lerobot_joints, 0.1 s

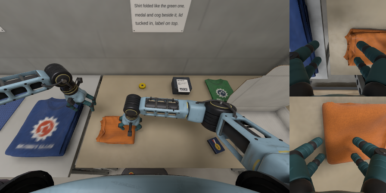R joints 55 9 -88 93 57 -79 -6, 357 82 69, 0 15 -99, 0 99 15, 55, tips 19 -36 131, 19 35 131, -19 36 131, -19 -35 131. L joints 94 71 -110 112 -95 74 -48, 426 312 161, 0 0 -100, 0 -100 0, 69, tips 18 43 131, 19 -42 131, -19 -43 131, -19 42 131. Torso joints 779. Base. Head 0 54. Camera 126 2 669, 58 0 -81, 0 -100 0
{"right_j1.pos": 55.4, "right_j2.pos": 9.2, "right_j3.pos": -87.7, "right_j4.pos": 92.8, "right_j5.pos": 56.7, "right_j6.pos": -79.4, "right_j7.pos": -6.4, "right_grip.pos": 49, "right_thumb_x.pos": 18.7, "right_thumb_y.pos": -35.8, "right_thumb_z.pos": 131.3, "right_index_x.pos": 18.6, "right_index_y.pos": 35.3, "right_index_z.pos": 130.9, "right_middle_x.pos": -18.6, "right_middle_y.pos": 35.8, "right_middle_z.pos": 131.3, "right_ring_x.pos": -18.6, "right_ring_y.pos": -35.2, "right_ring_z.pos": 130.8, "left_j1.pos": 93.8, "left_j2.pos": 70.7, "left_j3.pos": -109.6, "left_j4.pos": 112.3, "left_j5.pos": -95.2, "left_j6.pos": 74.3, "left_j7.pos": -47.9, "left_grip.pos": 62, "left_thumb_x.pos": 18.4, "left_thumb_y.pos": 42.8, "left_thumb_z.pos": 131.2, "left_index_x.pos": 18.6, "left_index_y.pos": -42.4, "left_index_z.pos": 131.0, "left_middle_x.pos": -18.6, "left_middle_y.pos": -42.5, "left_middle_z.pos": 131.0, "left_ring_x.pos": -18.6, "left_ring_y.pos": 42.4, "left_ring_z.pos": 130.9, "t1.pos": 779.4, "forward.pos": 0.0, "left.pos": 0.0, "turn_left.pos": 0.0, "pan.pos": 0.0, "tilt.pos": 54.4}

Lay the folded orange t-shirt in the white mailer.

{"right_j1.pos": 54.8, "right_j2.pos": 9.1, "right_j3.pos": -88.1, "right_j4.pos": 92.0, "right_j5.pos": 56.2, "right_j6.pos": -78.5, "right_j7.pos": -6.8, "right_grip.pos": 49, "right_thumb_x.pos": 18.7, "right_thumb_y.pos": -35.6, "right_thumb_z.pos": 131.3, "right_index_x.pos": 18.6, "right_index_y.pos": 34.5, "right_index_z.pos": 131.3, "right_middle_x.pos": -18.6, "right_middle_y.pos": 35.7, "right_middle_z.pos": 131.2, "right_ring_x.pos": -18.6, "right_ring_y.pos": -34.3, "right_ring_z.pos": 131.1, "left_j1.pos": 93.7, "left_j2.pos": 70.7, "left_j3.pos": -109.6, "left_j4.pos": 112.3, "left_j5.pos": -95.2, "left_j6.pos": 74.3, "left_j7.pos": -47.9, "left_grip.pos": 62, "left_thumb_x.pos": 18.4, "left_thumb_y.pos": 42.6, "left_thumb_z.pos": 131.2, "left_index_x.pos": 18.6, "left_index_y.pos": -42.7, "left_index_z.pos": 131.0, "left_middle_x.pos": -18.6, "left_middle_y.pos": -42.6, "left_middle_z.pos": 130.9, "left_ring_x.pos": -18.6, "left_ring_y.pos": 42.7, "left_ring_z.pos": 130.9, "t1.pos": 779.4, "forward.pos": 0.0, "left.pos": 0.0, "turn_left.pos": 0.0, "pan.pos": 0.0, "tilt.pos": 54.4}
